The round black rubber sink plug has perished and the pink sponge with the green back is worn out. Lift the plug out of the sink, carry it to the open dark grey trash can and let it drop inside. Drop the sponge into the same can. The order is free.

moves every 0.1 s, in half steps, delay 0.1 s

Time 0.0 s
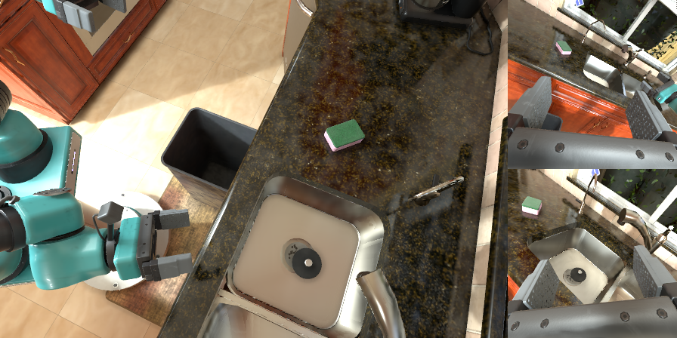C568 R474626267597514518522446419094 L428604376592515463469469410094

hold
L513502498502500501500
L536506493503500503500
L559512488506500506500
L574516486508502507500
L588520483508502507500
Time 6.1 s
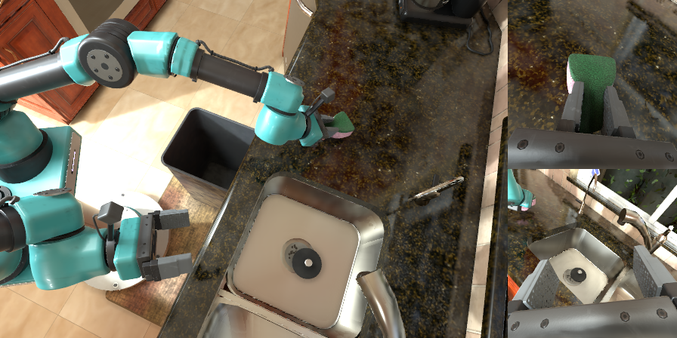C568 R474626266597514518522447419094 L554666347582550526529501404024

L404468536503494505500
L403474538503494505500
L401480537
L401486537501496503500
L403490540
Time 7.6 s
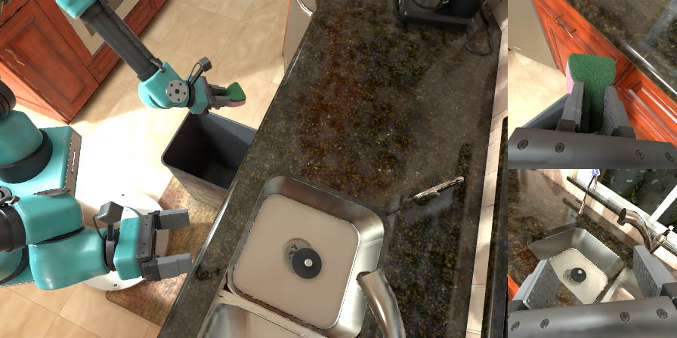C568 R474626267597514518522446419094 L480675375578554532534506406024

L460600512498506506500
L465600510498506506500
L468600506499506504500
L472602503497506503500
L473604504497506503500
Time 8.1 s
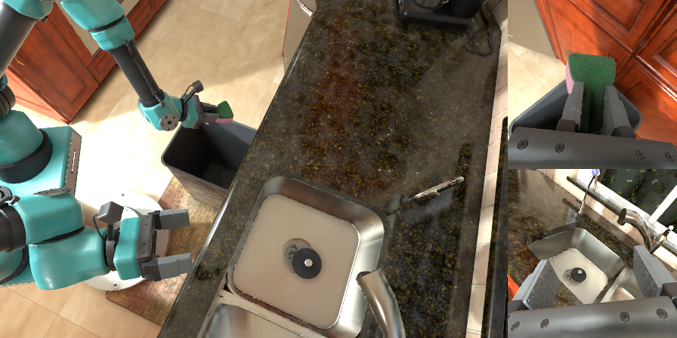C568 R474626266597514518522446419094 L470703378578557526528506404024

L476602503497508503500
L474604502497508503500
L474604502495508503500
L477600501496508501500
L477594501496506501500
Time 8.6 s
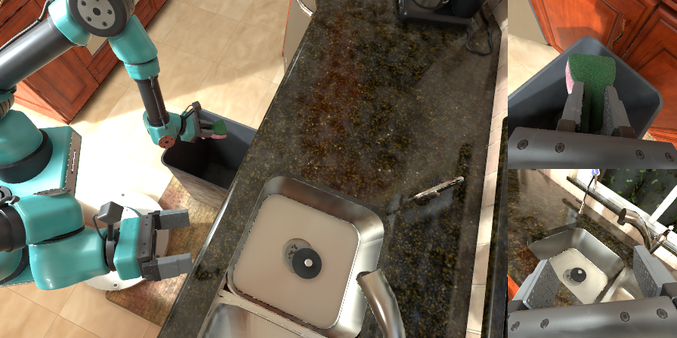C568 R474626267597514518522446419094 L463731379578560518521503402024

L479586501496506501500
L483566501496506501500
L487550500
L492526499
L498508499500502500500
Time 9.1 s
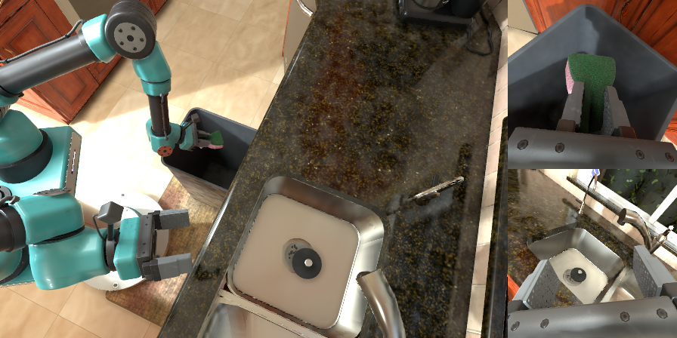C568 R474626267597514518522446419094 L458750379578561513517500401024

hold
hold
hold
L500500500500500500540
L500500500500500500540
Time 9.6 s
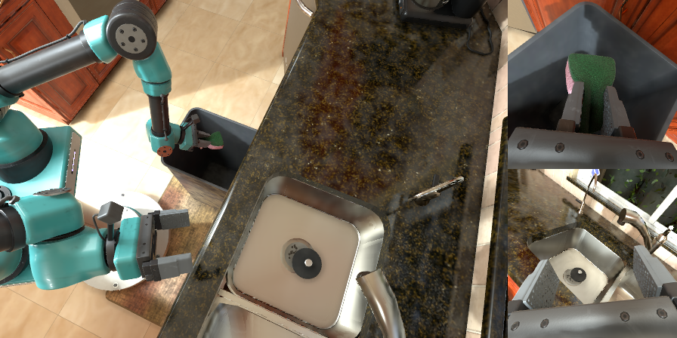C568 R474626267597514518522446419094 L458750379578561512516500401024

L500500500500500500540
L500500500500500500540
L500500500500500500531
hold
hold
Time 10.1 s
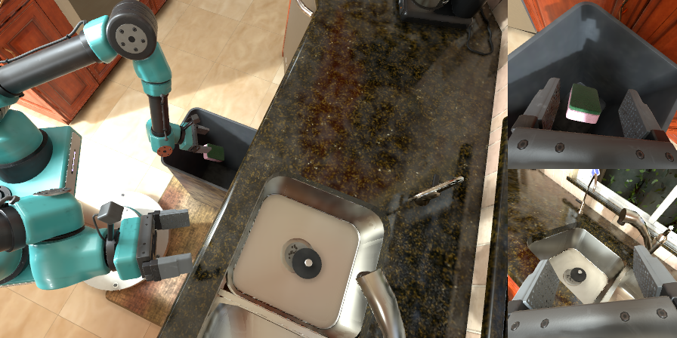C568 R474626267597514518522446419094 L458750379578561512516500401079

hold
hold
hold
hold
hold
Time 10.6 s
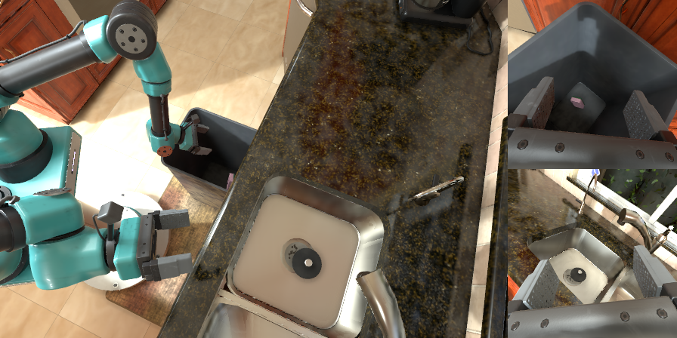C568 R474626266597514518522446419094 L458750379578561512516500401088

hold
hold
hold
hold
hold
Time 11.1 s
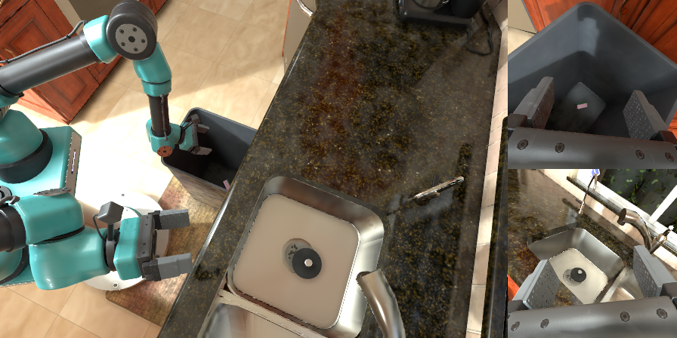C568 R474626266597514518522446419094 L458750379578561512516500401088

hold
hold
hold
hold
hold
